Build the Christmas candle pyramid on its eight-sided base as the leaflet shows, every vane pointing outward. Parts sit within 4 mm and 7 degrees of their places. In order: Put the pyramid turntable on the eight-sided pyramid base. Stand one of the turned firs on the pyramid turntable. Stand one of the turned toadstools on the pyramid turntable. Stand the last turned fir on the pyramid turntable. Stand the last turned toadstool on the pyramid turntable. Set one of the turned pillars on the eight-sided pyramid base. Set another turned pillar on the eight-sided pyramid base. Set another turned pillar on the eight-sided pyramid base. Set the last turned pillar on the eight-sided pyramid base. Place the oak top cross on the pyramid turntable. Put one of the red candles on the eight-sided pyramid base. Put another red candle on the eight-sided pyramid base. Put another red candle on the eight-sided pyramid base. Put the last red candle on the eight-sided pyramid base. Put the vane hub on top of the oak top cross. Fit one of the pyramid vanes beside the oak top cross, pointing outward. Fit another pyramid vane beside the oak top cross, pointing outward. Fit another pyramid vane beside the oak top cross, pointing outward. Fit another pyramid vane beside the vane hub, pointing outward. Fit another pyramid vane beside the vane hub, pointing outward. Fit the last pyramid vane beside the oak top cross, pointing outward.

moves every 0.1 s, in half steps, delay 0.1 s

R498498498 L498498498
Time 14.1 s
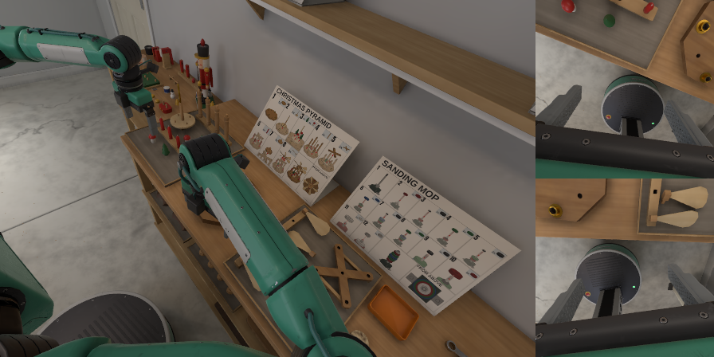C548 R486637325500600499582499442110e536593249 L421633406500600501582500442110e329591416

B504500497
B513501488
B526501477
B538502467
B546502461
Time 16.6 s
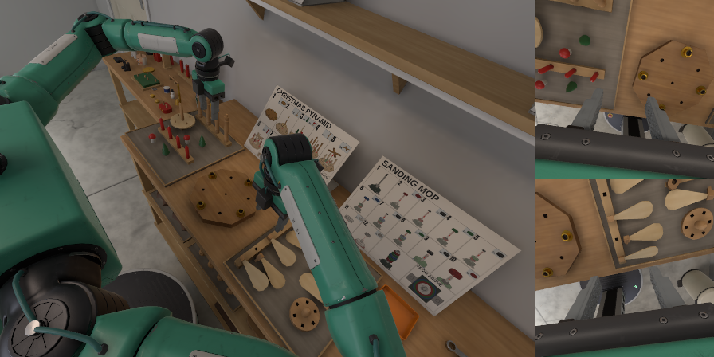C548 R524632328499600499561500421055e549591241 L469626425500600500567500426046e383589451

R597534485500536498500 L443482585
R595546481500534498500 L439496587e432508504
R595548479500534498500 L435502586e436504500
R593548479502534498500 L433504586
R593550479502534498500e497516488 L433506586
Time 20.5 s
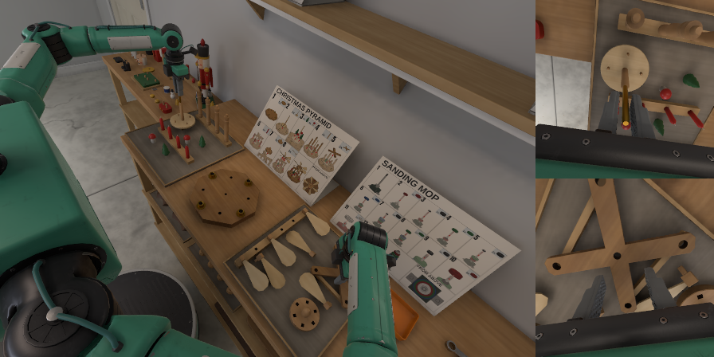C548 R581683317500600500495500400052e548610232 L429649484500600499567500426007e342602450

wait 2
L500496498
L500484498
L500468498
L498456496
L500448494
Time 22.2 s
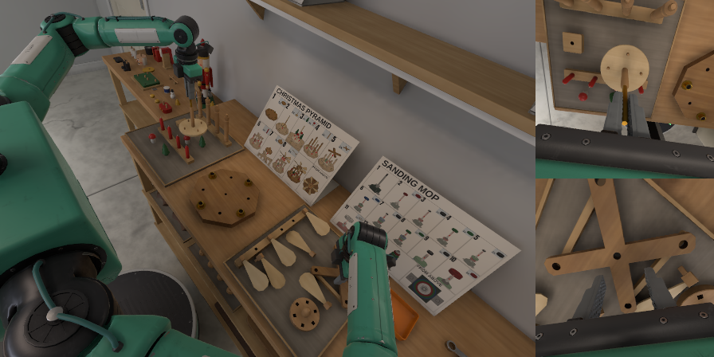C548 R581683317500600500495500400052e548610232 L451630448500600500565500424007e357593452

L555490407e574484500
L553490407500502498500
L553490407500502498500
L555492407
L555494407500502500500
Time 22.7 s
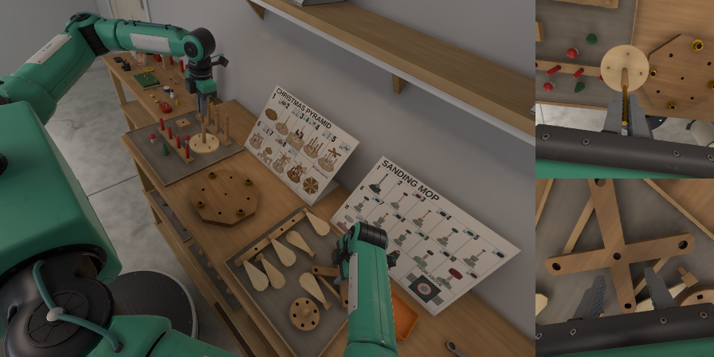C548 R581683317500600500495500400052e548610232 L466628423500600500563500422007e376590452

L555494407500504500500e589486481
R498498500 L555496407e590482475
L555498409e588482471
L551506413
L547518420500502498500
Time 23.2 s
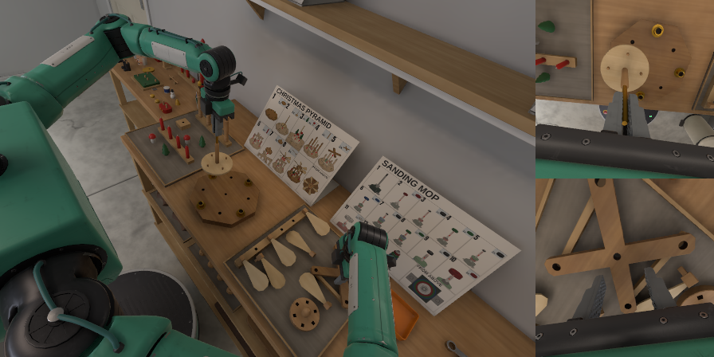C548 R581683317500600500495500400052e548610232 L482628398500600500561501421007e400585446

L536544438
L522560459
L509556480
L500540494
L496520498
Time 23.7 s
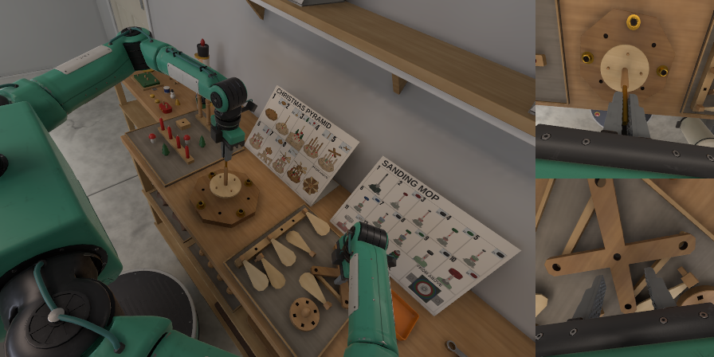C548 R581683317500600500495500400052e548610232 L490640386500600500561500421007e414590441

L496506500
hold
hold
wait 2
L496498502
hold
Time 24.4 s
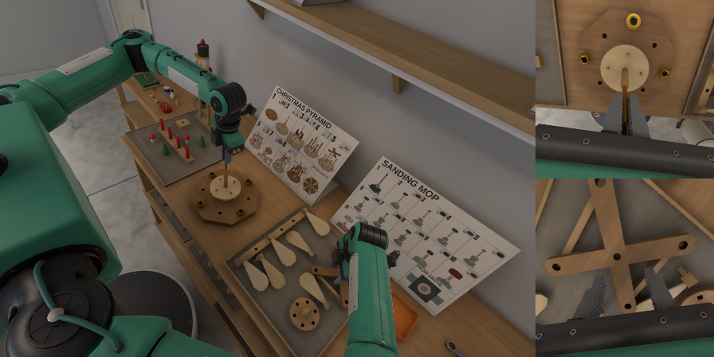C548 R581683317500600500495500400052e548610232 L490642386500600500561500421007e415592441

L496498502
hold
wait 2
L500504498500500502500
L502510498498500502500
L502514500
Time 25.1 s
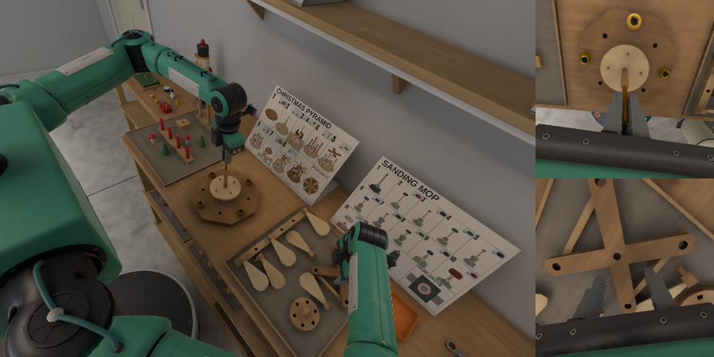C548 R581683317500600500495500400052e548610232 L490643386499600500561501421007e415592441

L498514502
L496516500
L496516498
L498516500
L498514500
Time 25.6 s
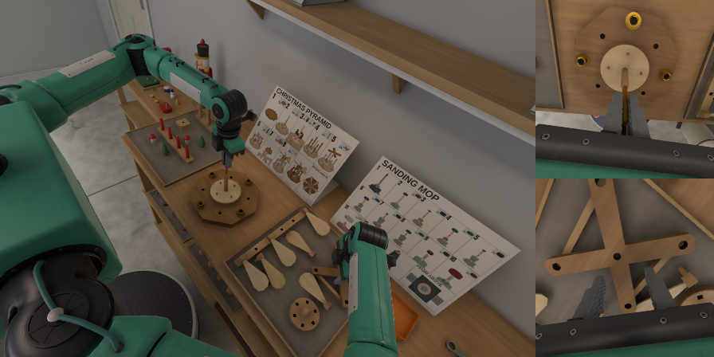C548 R581683317500600500495500400052e548610232 L490648386500600500561500421007e415595441

L496508500
hold
hold
hold
L498498500500500500523
hold
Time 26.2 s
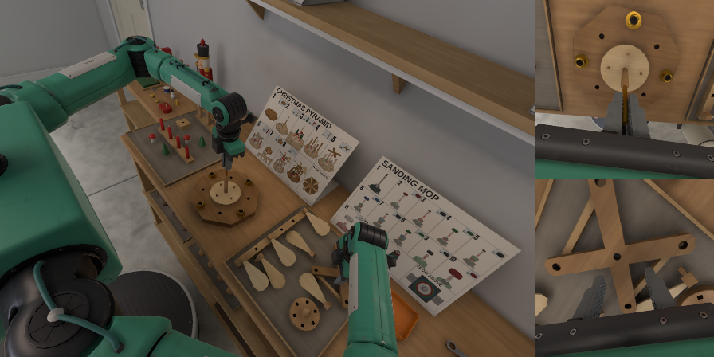C548 R581683317500600500495500400052e548610232 L490650386500600500561500421007e415596442

hold
hold
L496490500e504490496
L496474500
L498454500
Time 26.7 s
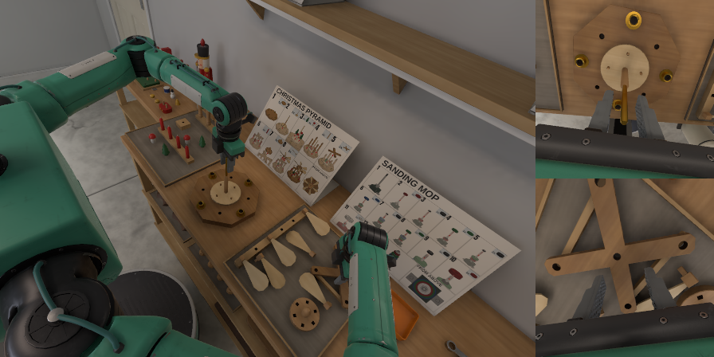C548 R581683317500600500495500400052e548610232 L490649386499600500561500421030e415595441

L498436502
L491430512502504498520
L478436531504510494500
L465458556507516490500
L450486577509522486500e416502535
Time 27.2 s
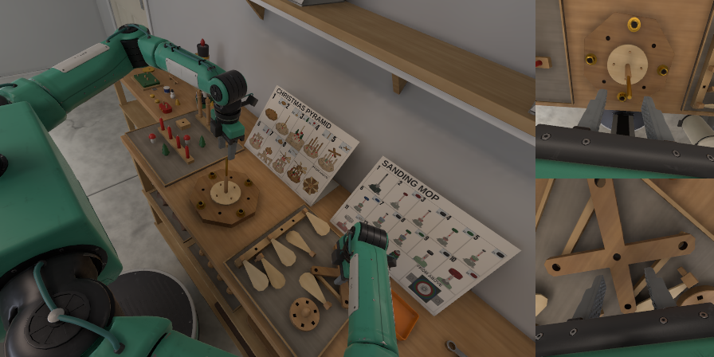C548 R581683317500600500495500400052e548610232 L489634389501600501558500419050e412588442

L445514587509524484500e400514538
L447534587509526482500
L451546583507526482500
L451552579507524482500
L454552578507524482500
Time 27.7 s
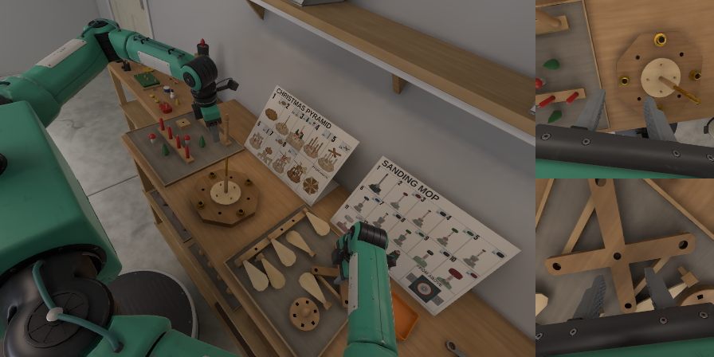C548 R581683317500600500495500400052e548610232 L476638411517598507538500408050e385593452

L454552578505524482500
L453552580503524482500e390534498
L451552579503524482500
L454550578503524482500
L454550576503524480500
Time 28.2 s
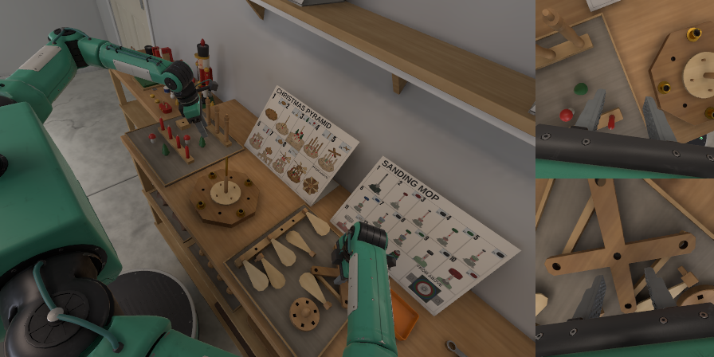C548 R581683317500600500495500400052e548610232 L464653433534594505517500401050e354604452

L456552574503522480500
L458554570501522482500
L469550554501516488500
L486542529500508492500
L500528508e502504500
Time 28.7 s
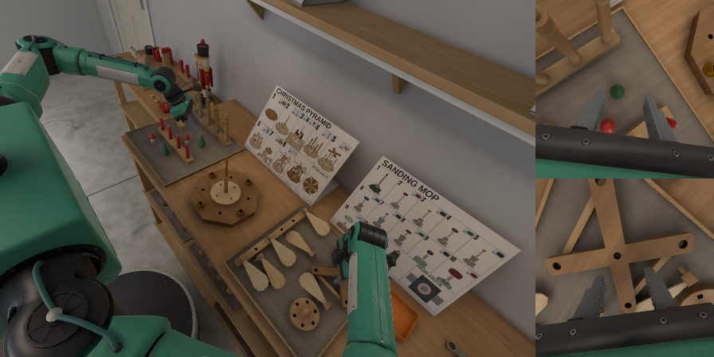C548 R581683318500600500495500400052e548610232 L453667452549587498497500400050e333611447

L502512500500502500500e506500502
Le506500502
hold
hold
hold
hold
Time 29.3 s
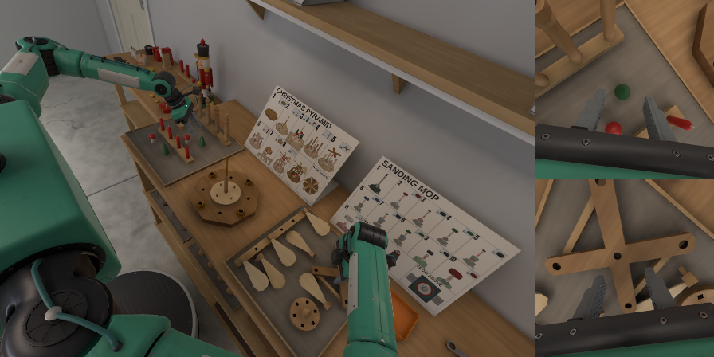C548 R581683318500600500495500400052e548610232 L453671453550587497495500400050e333611447

L502498496
hold
hold
hold
L502506498
L504518498
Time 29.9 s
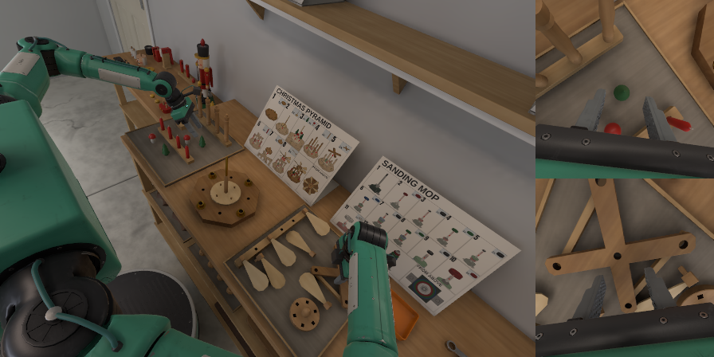C548 R581683318500600500495500400052e548610232 L454671453550587497495500400050e334611447

L508532498
L510538499
L510540499
L510536499
L508530498
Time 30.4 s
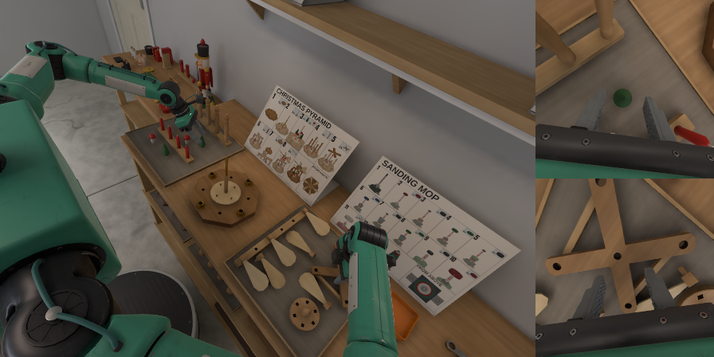C548 R581683318500600500495500400052e548610232 L456681453550587497495500400050e337614448

L504522498e514502505
L500512498
hold
hold
L498498498500498500460
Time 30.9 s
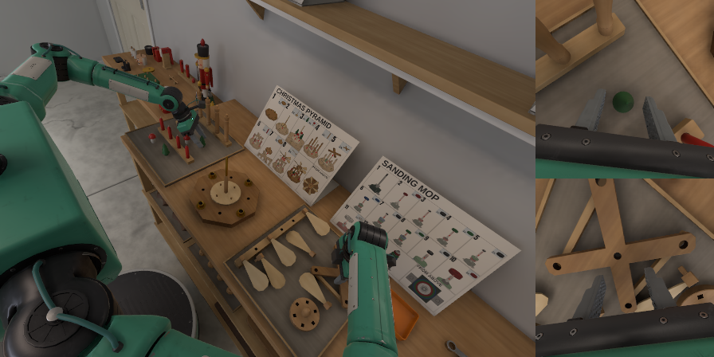C548 R581683318500600500495500400052e548610232 L458685453550587497495500400050e339615449

L498498500500498500460
L498498500500500500460
L500498498500500500476
L500498498
hold
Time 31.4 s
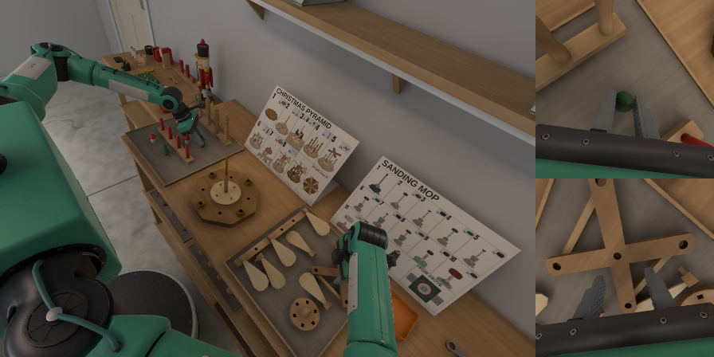C548 R581683318500600500495500400052e548610232 L458685453550587498496500400023e339615449

L498490498
L500474496
L509458480500506500500
L523446455500512500500
L534442432502516500500
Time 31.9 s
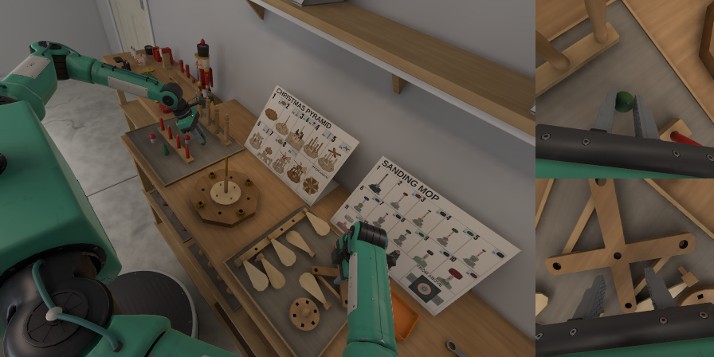C548 R581683318500600500495500400052e548610232 L459679450550587496493500400023e339614449

L543446416500518500500
L545456408500520498500e555492513
L546468402500524498500e559494513
L544476400500526500500e569498512
L542484398498526500500e572502510
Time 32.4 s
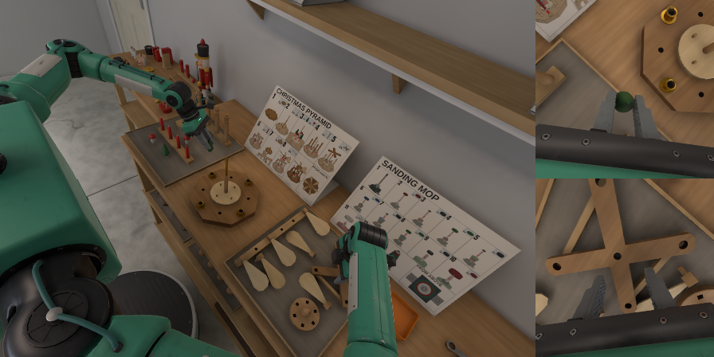C548 R581683318500600500495500400052e548610232 L471667426549586488474501403023e351612452

L542486398498526500500
L542488396500526500500
L540496402500524498500
L535510410500522498500
L526524433500518500500
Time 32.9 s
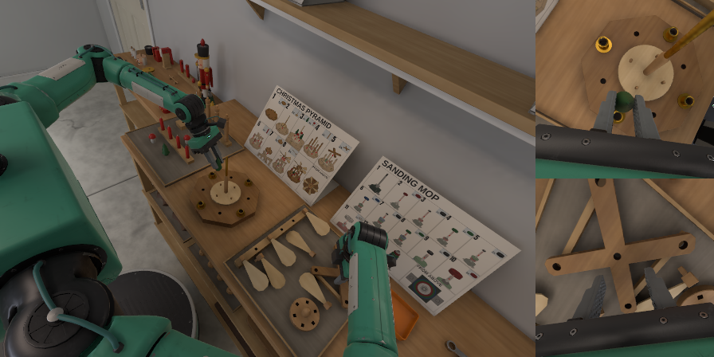C548 R581683317500600500495500400052e548610232 L483666400544586477452501412023e372613453

L512532467e532516496
L501526490e512510497
L496512498e504506498
Le502500500
hold
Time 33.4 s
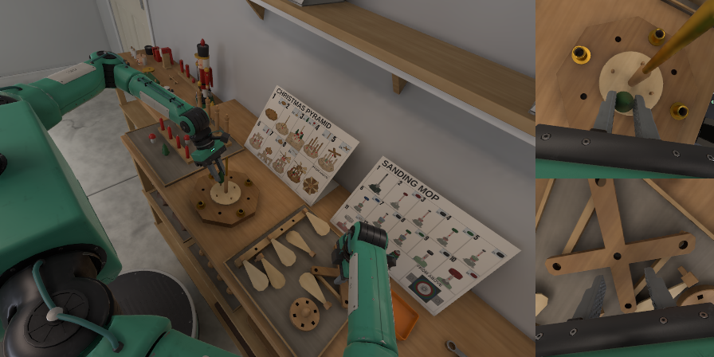C548 R581683317500600500495500400052e548610232 L485672393543587474447501415023e380617452

hold
L498504502498500500500
L498510502
L498514502498500502500
L498516500
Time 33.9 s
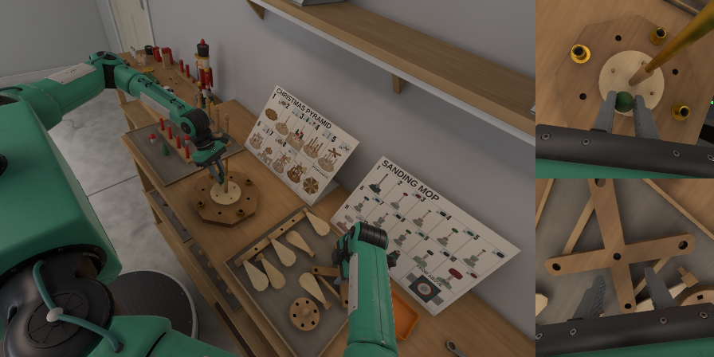C548 R581683317500600500495500400052e548610232 L486673393543586473447500415023e380617452

L498516500
L496514500
L496508500
L498502500
hold
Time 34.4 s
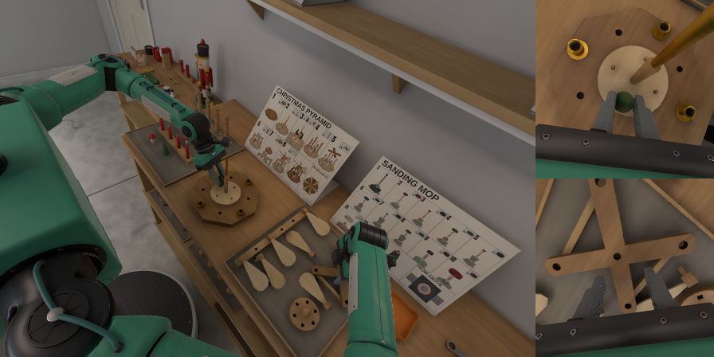C548 R581683317500600500495500400052e548610232 L485677393542587473447499415023e380619452

hold
hold
hold
L496498500
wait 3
L498500500500500500511
hold
hold
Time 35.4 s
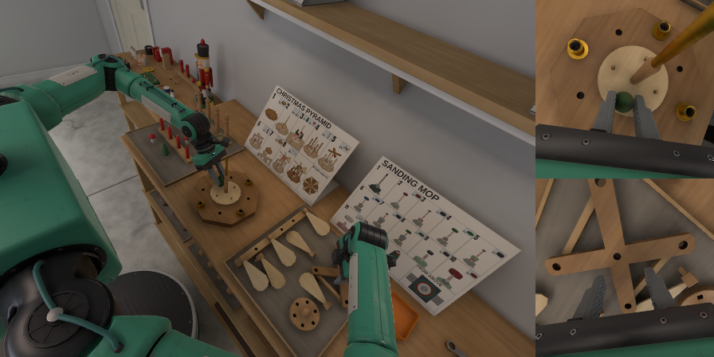C548 R581683317500600500495500400052e548610232 L485677393542587473447499415032e380619452

hold
L496490502
L492476504
L488458505
L484440507
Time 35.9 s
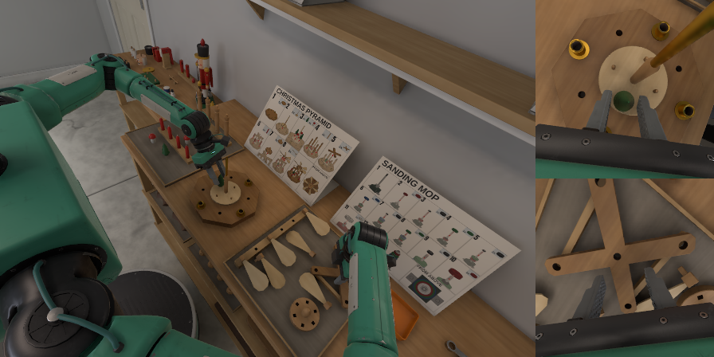C548 R581683317500600500495500400052e548610232 L485675394542587473447499415034e380618452

L479432515500498500518
L473432524500492500500
L461450544502480502500e450466505
L448476567502464504500
L439496585502452504500
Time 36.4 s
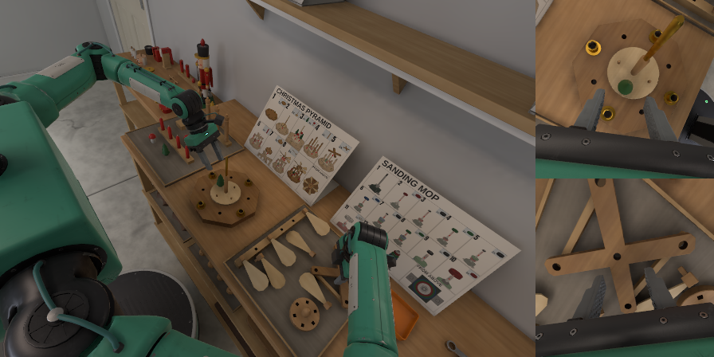C548 R581683317500600500495500400052e548610232 L479659400543587477454499411052e371610453

L435504590502446504500
L435508588502446506500
L435512588502446508500e433492488
L435516588502446508500
L435520588502444506500
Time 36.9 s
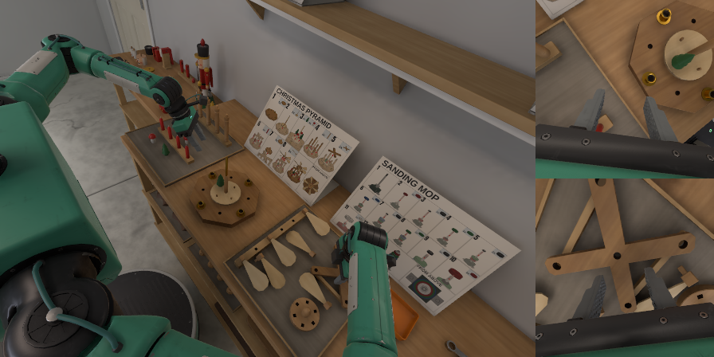C548 R581683317500600500495500400052e548610232 L462660423545589499500499400052e348608451

L433526586500442506500
L433530584500440506500
L437534579500442508500
L444540571498448506500
L459542554498462504500e486500495
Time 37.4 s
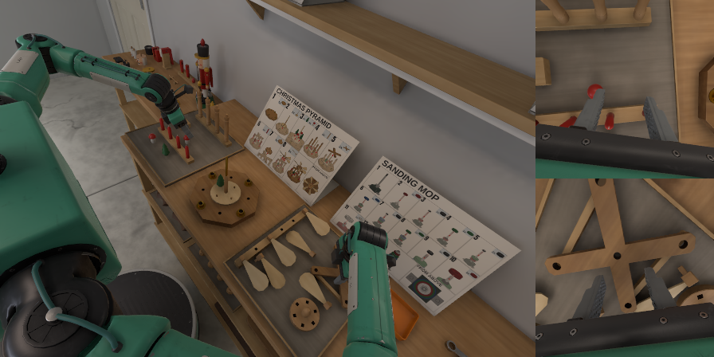C548 R581683318500600500495500400052e548610232 L444668447534592520552500415052e334609447

L480540529500480502500e502504500
L495526512e510508503
L500512500
L500500498500500500500
hold
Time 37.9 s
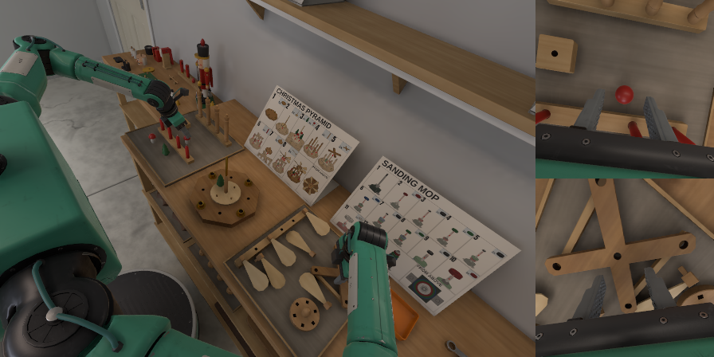C548 R581683318500600500495500400052e548610232 L439677455528593525567500426052e332610446

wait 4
L500498498
hold
hold
hold
L498508500
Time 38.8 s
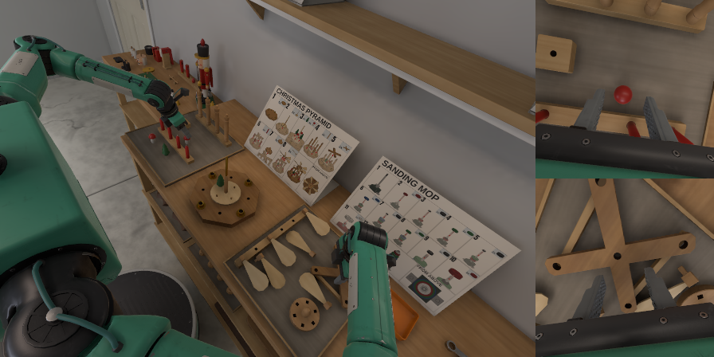C548 R581683318500600500495500400052e548610232 L440677455528593525567500426052e332610447

L500518502
L502526502
L502532504
L502530502
L502520502
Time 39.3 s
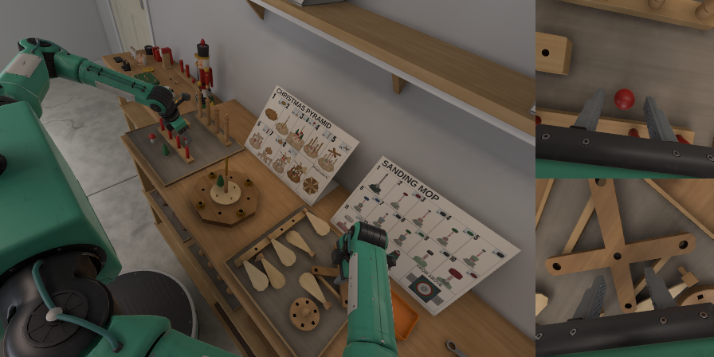C548 R581683318500600500495500400052e548610232 L440682455528593525567500426052e333612447

L500508500
hold
hold
L498498500500500500460
L498498500500500500460
L500498498500500500460
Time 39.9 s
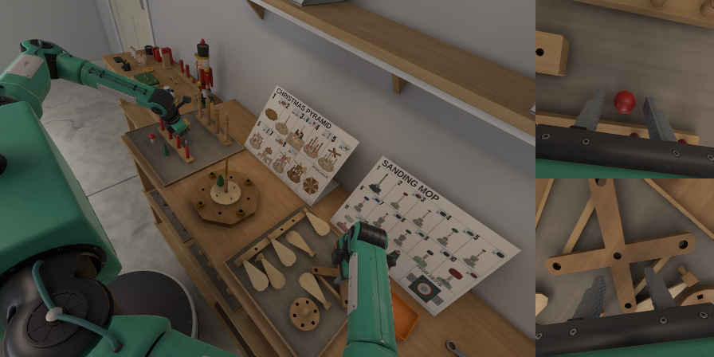C548 R581683318500600500495500400052e548610232 L440685456528593525567500426042e334613447

L500498498500500500490
L500496498500500500490
L498484498500498500490
L500466496
L507450486500498500500
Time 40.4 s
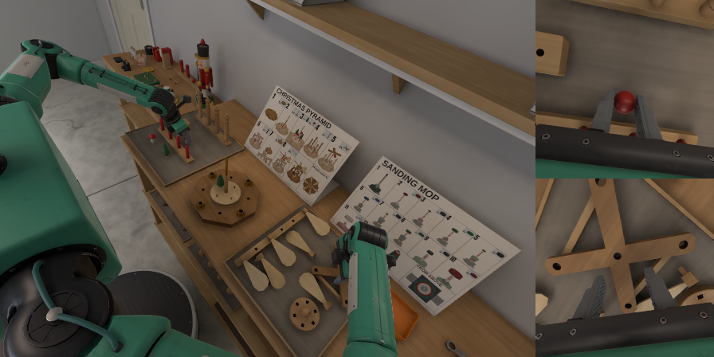C548 R581683318500600500495500400052e548610232 L441684456528593525567500426027e334613447

L516440471500494500500
L533438448502490500500e543486516
L544446428500486500500e567486522
L551456415500486500500
L551462409500488500500
